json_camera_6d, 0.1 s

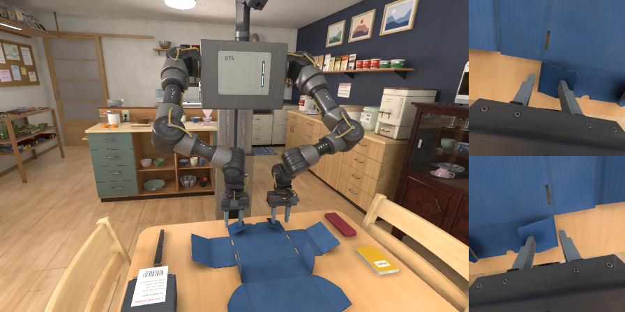R -4 264 930, -3 95 31, -97 5 -22, 44. L 186 259 963, -2 95 31, -99 2 -12, 44. Base. Camera 1290, 2 -95 -31
{"right": {"position": [-0.004, 0.264, 0.930], "rotation": [0.225, 0.308, -0.924, -0.974, 0.046, -0.222], "gripper": 0.044}, "left": {"position": [0.186, 0.259, 0.963], "rotation": [0.124, 0.311, -0.942, -0.992, 0.023, -0.123], "gripper": 0.044}, "base": [0.000, 0.000, 0.000]}

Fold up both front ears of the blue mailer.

{"right": {"position": [0.002, 0.279, 0.934], "rotation": [0.309, 0.300, -0.902, -0.951, 0.084, -0.298], "gripper": 0.044}, "left": {"position": [0.180, 0.274, 0.965], "rotation": [0.046, 0.312, -0.949, -0.999, -0.001, -0.049], "gripper": 0.044}, "base": [0.000, 0.000, 0.000]}
